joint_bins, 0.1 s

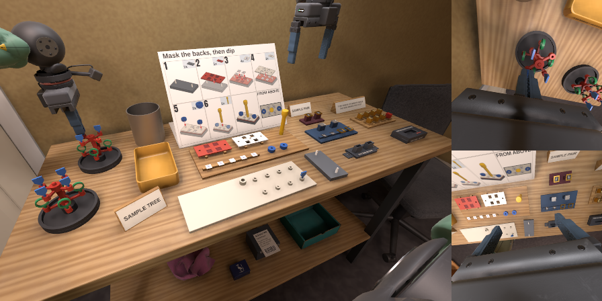R joints -2 112 22 110 -62 99 -153, 574 -547 266, 0 0 -100, 0 -100 0, 110. L joints 116 32 -108 101 -69 82 -31, 764 67 105, 0 0 -100, -100 8 0, 2. Torso joints 476. Camera 137 -46 391, 71 -39 -58, -48 -88 0

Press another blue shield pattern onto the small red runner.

128 128 128 128 128 128 128 255 128 128 128 128 128 128 128 32 128
